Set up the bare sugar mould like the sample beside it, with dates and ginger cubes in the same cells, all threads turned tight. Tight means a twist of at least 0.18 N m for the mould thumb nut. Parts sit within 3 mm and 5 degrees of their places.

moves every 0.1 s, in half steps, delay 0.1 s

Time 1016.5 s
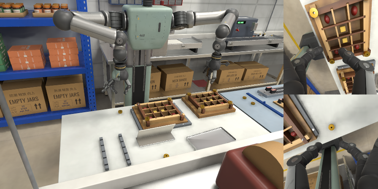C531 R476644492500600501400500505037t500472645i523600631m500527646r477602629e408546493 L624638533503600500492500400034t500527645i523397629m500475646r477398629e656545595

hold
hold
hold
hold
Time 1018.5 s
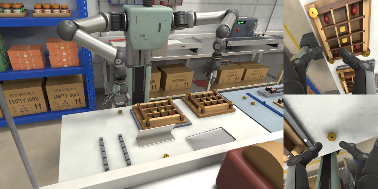C531 R475666492500600501400500505037t500472645i523600631m500527646r477602629e411558490 L624637534503600499492500400034t500527645i523397629m500475646r477398629e656545595

R495530504
R494540501
R496542502
R499536502
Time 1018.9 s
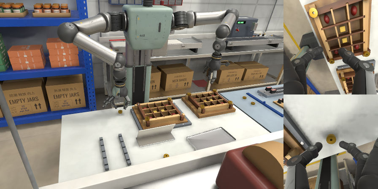C531 R475671493500600501400500505037t500472645i523600631m500527646r477602629e412561490 L624637534503600499492500400034t500527645i523397629m500475646r477398629e656545595

R499524502
R499512502
hold
hold
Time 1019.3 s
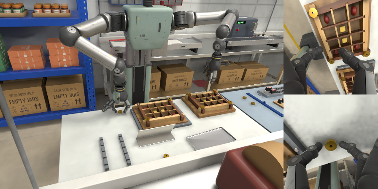C531 R475677493500600501400500505037t500472645i523600631m500527646r477602629e413564489 L624637534503600499492500400034t500527645i523397629m500475646r477398629e656545595

Rt500501500i500502498m500499500
Rt500505500m500496500
Rt500508500m500492500
hold
Rt500503499i500502498m500495499r500499501
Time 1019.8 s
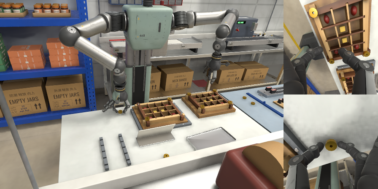C531 R475677493500600501400500505027t500477645i523600632m500522646r477602629e413564489 L624637534503600499492500400034t500527645i523397629m500475646r477398629e656545595

Rt500506498i500499501m500491497r500495504
Rt500508498i500496503m500488496r500494505
Ri500494505r500494505
Ri500493505r500494505
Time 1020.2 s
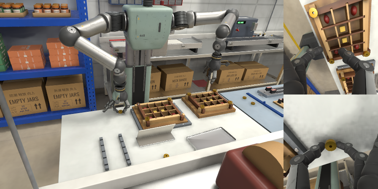C531 R475677493500600501400500505022t500479644i523597634m500519646r477598633e413564489 L624637534503600499492500400034t500527645i523397629m500475646r477398629e656545595

Rt500508498i500493505m500489497r500494505
Rr500493505
R499496502i500495503
R500478503
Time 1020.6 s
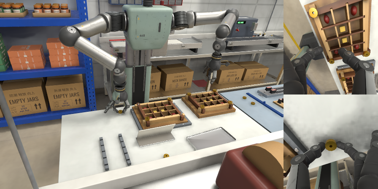C531 R475677493500600501400500505022t500480644i523590639m500519646r477591639e413564489 L624637534503600499492500400034t500527645i523397629m500475646r477398629e656545595

R508460503500494500500i500496502m500488496r500497502
R521450505500466500500i500496502r500497502
R536452509500434500500i500496502e535466479
R546458509500414500500i500496502e549466474
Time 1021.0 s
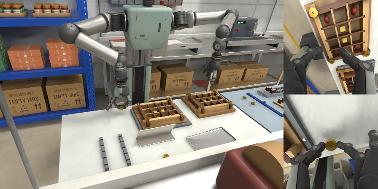C531 R478669493500600501401500488022t500480645i523584642m500519646r477587641e414561489 L624637534503600499492500400034t500527645i523397629m500475646r477398629e656545595

R547462510500404500500e549472476
R550466509500400500500i500496502e554474477
R552470510500398500500e558476478
R551472512500398500500e559474481
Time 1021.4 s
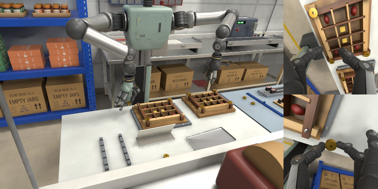C531 R489661495500600501434500425022t500480645i523580644m500519646r477586642e425554483 L624637534503600499492500400034t500527645i523397629m500475646r477398629e656545595

R551476512500404500500e562476483
R549484511500430500500e555484486
R546492509501460498500e547494490
R530506507501482498500
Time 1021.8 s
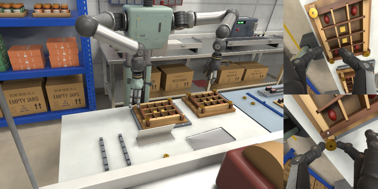C531 R500657497500600501490501401022t500480645i523579645m500519646r477586642e438549479 L624637534503600499492500400034t500527645i523397629m500475646r477398629e656545595

R510518503
R499514502
R497504500498500499500
hold
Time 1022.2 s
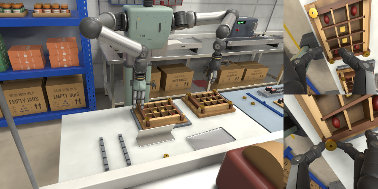C531 R503660497500600501494501400022t500480645i523579645m500519646r477586642e442551478 L624637534503600499492500400034t500527645i523397629m500475646r477398629e656545595

hold
hold
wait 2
R496500502
hold
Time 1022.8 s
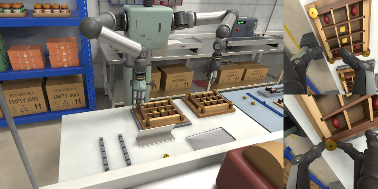C531 R503660497500600500495500400022t500480645i523579645m500519646r477586642e442551478 L624637534503600499492500400034t500527645i523397629m500475646r477398629e656545595

hold
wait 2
R498500503500498500500
R498502503
R498506503
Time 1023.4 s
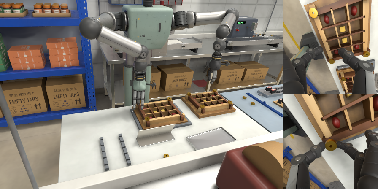C531 R503660497500600501495501400022t500480645i523579645m500519646r477586642e442551478 L624637534503600499492500400034t500527645i523397629m500475646r477398629e656545595

R499508502
R499508502
R497508500
R497508500
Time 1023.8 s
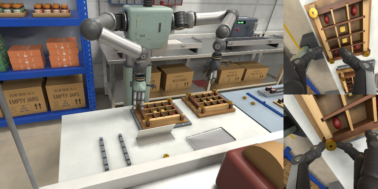C531 R503662498500600501496501400022t500480645i523579645m500519646r477586642e443552478 L624637534503600499492500400034t500527645i523397629m500475646r477398629e656545595

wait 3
R499500502t500504499m500494498
Rt500500499m500499500
Rt500499500m500501500
hold
Rt500499500m500501500
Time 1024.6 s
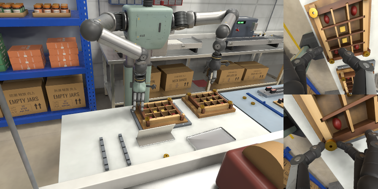C531 R503663497500600501495501400025t500478645i523579645m500521646r477586642e443553478 L624637534503600499492500400034t500527645i523397629m500475646r477398629e656545595

Rt500499500m500501500
Rt500496500m500504500
Rm500503500
R496498502i500509495r500506496
Rt500498500i500514492m500501500r500511492
R497490500i500514492r500512491 L493498493t500502500m500498500
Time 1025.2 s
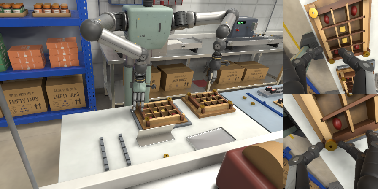C531 R503663498500600501495501400032t500474645i523583643m500524646r477589640e443553478 L624637534503600499492500400034t500527645i523397629m500475646r477398629e656545595

R497472500i500513491r500510492 L485500477
R494462495i500509493r500507494 L476500458500494500500
R487462481500502500500 L468502442500486500500
R476464465502514501500i500506494r500503498 L460502426500474500500
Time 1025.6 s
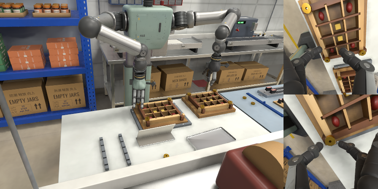C531 R502657497500600500495500400033t500474645i523597634m500524646r477600631e441550478 L620638527503600499495500400037t500528645i523397629m500473646r477398629e655543588

R464466447500534500500i500504497 L453502411500460500500
R456468431500558500500i500504496 L449504404500452500500
R447466420500580500500i500504496e440484521 L447504402500450500500e451490390
R445466416500590500500r500502498e442486522 L447504402500448500500
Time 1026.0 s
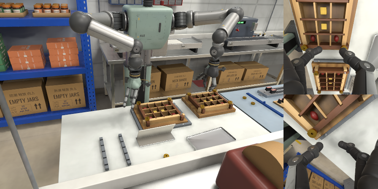C531 R494650483500600501463501407033t500474645i523600631m500524646r477601631e430546482 L610639507503600500526499403037t500528645i523397629m500473646r477398629e649540566

R445468413500594500500r500502498e453492520 L448504401498446499500
R445470413500592500500 L448506401498446499500
R448470418500586500500 L450504399500448500500
R453472429499568502500 L450504399500448500500
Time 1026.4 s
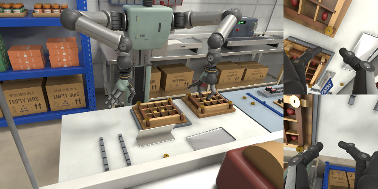C531 R482644464501600501412501453033t500474645i523602629m500524646r477601631e419544487 L598640485503600501562499421037t500528645i523397629m500473646r477398629e636540545

R464478441499544502500 L450504399498448499500
R472482457499522502500 L453504404498452499500
R481486469500508500500 L456504411497460500500
R489492482 L462504423497472500500
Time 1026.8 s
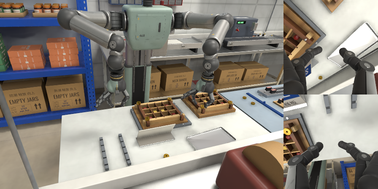C531 R474639452500600501402501481033t500474645i523602629m500525646r477601631e416543489 L586642463502600501587499450037t500528645i523397629m500473646r477398629e618545527

R495496496 L470502439497486498500
L478500452
L485500467
L491500481
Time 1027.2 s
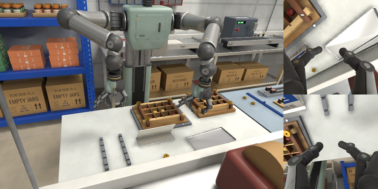C531 R473639450501600501402501481033t500474645i523602629m500524646r477601631e415543489 L579642450503600501591498459037t500528645i523397629m500473646r477398629e601549518

hold
hold
hold
hold
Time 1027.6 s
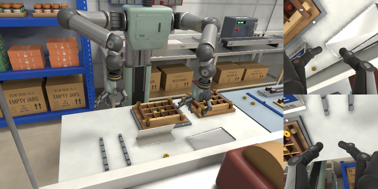C531 R473639450500600501402501481033t500474645i523602629m500524646r477601631e415543489 L578643448503600500591497459037t500528645i523397629m500473646r477398629e597550517

hold
hold
R503498502 L501498506
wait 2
R502496504
